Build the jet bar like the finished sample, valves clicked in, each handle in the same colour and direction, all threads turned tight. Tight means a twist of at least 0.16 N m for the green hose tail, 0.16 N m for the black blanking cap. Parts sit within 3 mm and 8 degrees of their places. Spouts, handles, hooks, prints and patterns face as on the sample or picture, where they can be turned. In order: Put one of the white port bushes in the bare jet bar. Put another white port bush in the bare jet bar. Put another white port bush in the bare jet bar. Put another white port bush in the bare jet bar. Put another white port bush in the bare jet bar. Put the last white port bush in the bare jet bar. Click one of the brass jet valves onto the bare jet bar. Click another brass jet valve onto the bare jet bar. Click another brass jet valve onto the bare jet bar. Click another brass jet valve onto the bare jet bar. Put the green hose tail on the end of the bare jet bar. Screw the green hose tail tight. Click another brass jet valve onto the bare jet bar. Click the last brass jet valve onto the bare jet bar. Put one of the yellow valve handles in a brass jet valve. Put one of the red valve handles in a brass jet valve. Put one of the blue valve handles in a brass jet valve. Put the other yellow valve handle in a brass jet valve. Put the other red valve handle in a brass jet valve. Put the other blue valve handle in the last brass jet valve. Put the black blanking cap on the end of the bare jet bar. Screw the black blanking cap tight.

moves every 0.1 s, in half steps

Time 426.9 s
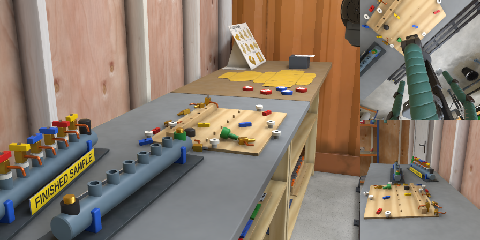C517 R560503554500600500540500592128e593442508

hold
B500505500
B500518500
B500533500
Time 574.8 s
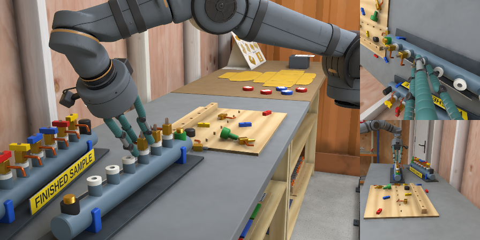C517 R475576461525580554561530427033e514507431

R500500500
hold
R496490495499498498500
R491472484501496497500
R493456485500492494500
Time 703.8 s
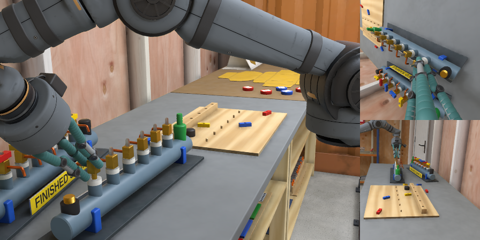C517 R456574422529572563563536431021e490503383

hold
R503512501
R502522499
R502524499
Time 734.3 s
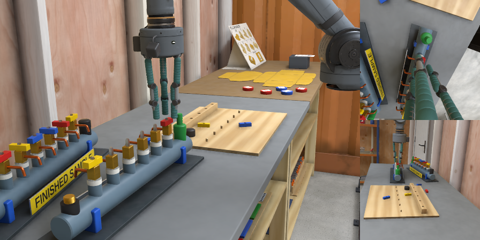C517 R489566492501600501585499553033e545477486

R549466571500522500500
R558478585500524500500
R560488584500526500500
R562502583500528500500
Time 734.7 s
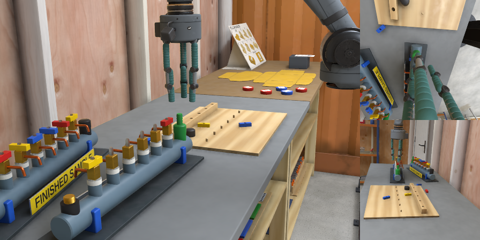C517 R501561509500600500593499537044e555471494

R562512585500526500500
R560520586499526498500
R560526584501526497500
R559530582502524499500
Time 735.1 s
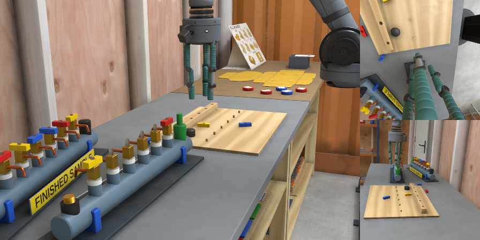C517 R514565528501600500598499518044e562469504

R558532580500524500500
R558532580500526500500
R557534581502526499500
R557534581502524499500
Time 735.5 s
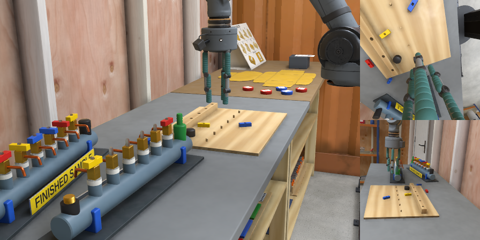C517 R527572546501600500600499498044e567470514

R559534582502524499500
R559534582501526502500
R558536580501526502500
R556538579502526499500
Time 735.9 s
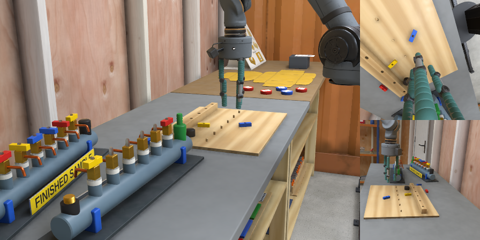C517 R540580564500600500598500479044e571473527

R550540572502524499500
R538538553502518499500
R523532533502512499500
R510518512
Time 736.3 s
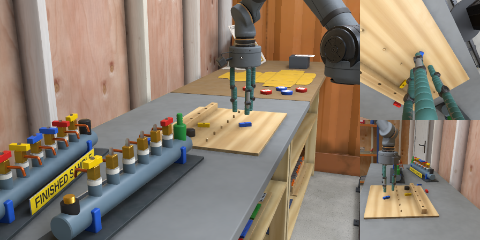C517 R548588576501600500594499465044e573478538

R503506503503502501500
hold
R500500500500500500500
hold
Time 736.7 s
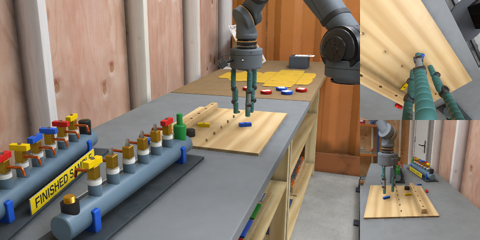C517 R549589577500600501593500464044e574478538

hold
R500512500
R503526501500498500500
R502534499
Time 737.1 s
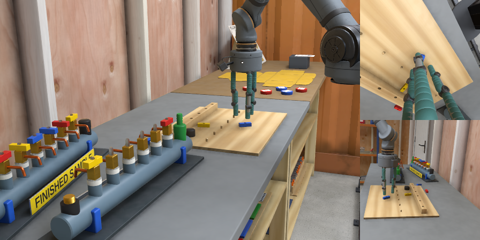C517 R549592577500600500594500465044e573480539

R500532500
R500528500
R500522500
R500512500
